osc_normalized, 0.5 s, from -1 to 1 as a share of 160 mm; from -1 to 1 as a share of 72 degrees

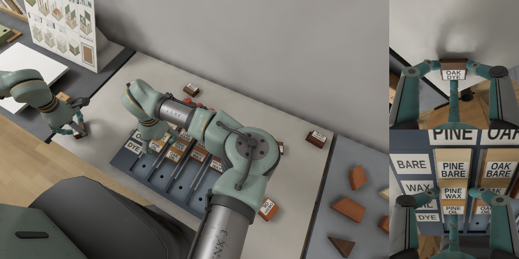R 406 123 38, 0 0 -100, -41 -91 0, 67, tips 0 -41 147, 36 20 147, -37 21 147. L 273 407 22, 0 0 -100, 2 -100 0, 46, tips 0 34 147, 29 -19 146, -21 -12 144. Base. Camera 253 -149 655, 37 28 -88, 58 -81 -2

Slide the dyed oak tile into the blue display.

[0.019, -0.348, 0.214, -0.002, -0.001, -0.163, 0.06, 0.000, 0.000, 0.000, 0.000, 0.000, 0.000, 0.000, 0.000, 0.000, 0.084, -0.244, 0.302, -0.008, 0.001, 0.056, 0.56, 0.000, 0.000, 0.000, 0.005, 0.010, 0.005, 0.000, 0.000, 0.000, 0.000, 0.000, 0.000]
